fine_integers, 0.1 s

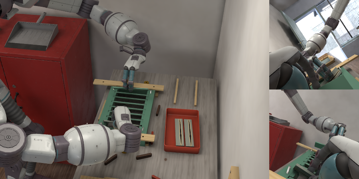R 624 -57 53, -35 45 -82, -14 84 52, 1, tips 22 48 152, 34 70 155, 9 69 154. L 638 106 119, 2 -58 -82, -5 81 -58, 30, tips 18 -3 154, 31 -53 143, 7 -53 139. Base. Camera 986 -1156 1167, -19 76 -63, 97 24 -1
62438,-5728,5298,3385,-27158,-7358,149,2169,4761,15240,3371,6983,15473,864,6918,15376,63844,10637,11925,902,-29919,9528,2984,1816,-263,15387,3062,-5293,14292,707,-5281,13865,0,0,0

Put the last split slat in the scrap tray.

62439,-5734,5279,3387,-27175,-7342,0,2371,6410,14659,3193,6075,15159,800,6226,15072,63848,10641,11918,903,-29919,9525,1515,1922,-1456,15472,2893,-4861,14010,707,-4888,13581,2,1,0
